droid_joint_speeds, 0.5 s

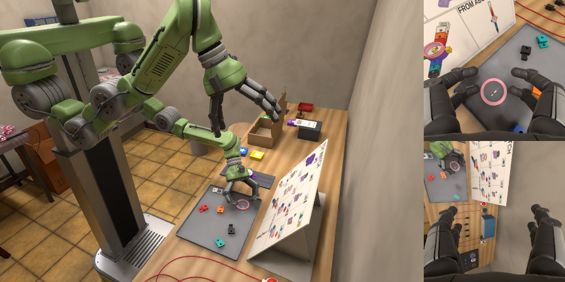R joints -9 56 61 18 127 142 129, 694 -93 486, 41 11 -90, 90 8 42, 126, tips 18 -74 147, 18 74 147, -18 74 147, -18 -74 147. L joints 1 -8 60 35 59 -69 48, 639 65 39, 49 -55 -68, -75 -66 0, 53, tips 18 34 134, 18 -34 134, -18 -34 134, -18 35 134. Torso joints 720. Base. Camera 866 -565 748, -41 74 -53, 89 46 -5

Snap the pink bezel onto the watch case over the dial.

[0.00, 0.00, 0.00, 0.00, 0.00, 0.00, 0.00, 0.00, 0.000, 0.000, 0.000, 0.000, 0.000, 0.000, 0.000, 0.000, 0.000, 0.000, 0.000, 0.000, 0.00, 0.03, -0.06, -0.02, 0.01, 0.05, -0.06, 0.58, 0.000, 0.000, 0.000, 0.000, 0.000, 0.000, 0.000, 0.000, 0.000, 0.000, 0.000, 0.000, 0.000, 0.000, 0.000, 0.000]
